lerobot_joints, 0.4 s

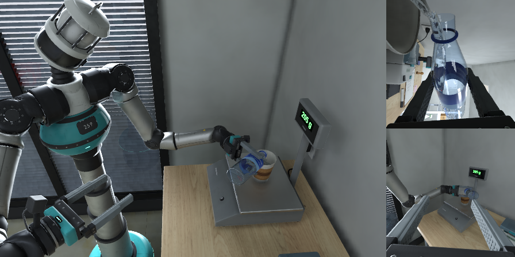R joints 36 38 -7 91 -53 88 -54, 407 -119 428, -5 100 -7, 100 4 -5, 80. L joints 15 9 38 86 -94 60 25, 537 327 268, 93 -36 9, -1 23 97, 54. Torso joints 442. Camera 812 -308 891, -54 61 -58, 75 66 0
{"right_j1.pos": 36.4, "right_j2.pos": 38.4, "right_j3.pos": -6.8, "right_j4.pos": 91.2, "right_j5.pos": -53.4, "right_j6.pos": 88.3, "right_j7.pos": -53.9, "right_grip.pos": 100, "left_j1.pos": 15.2, "left_j2.pos": 8.7, "left_j3.pos": 37.8, "left_j4.pos": 85.8, "left_j5.pos": -94.2, "left_j6.pos": 59.8, "left_j7.pos": 24.5, "left_grip.pos": 68, "t1.pos": 442.0}

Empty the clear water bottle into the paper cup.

{"right_j1.pos": 36.5, "right_j2.pos": 38.4, "right_j3.pos": -6.8, "right_j4.pos": 91.3, "right_j5.pos": -53.4, "right_j6.pos": 88.2, "right_j7.pos": -53.9, "right_grip.pos": 100, "left_j1.pos": 16.2, "left_j2.pos": 7.8, "left_j3.pos": 39.6, "left_j4.pos": 85.5, "left_j5.pos": -93.6, "left_j6.pos": 60.9, "left_j7.pos": 27.1, "left_grip.pos": 62, "t1.pos": 441.6}
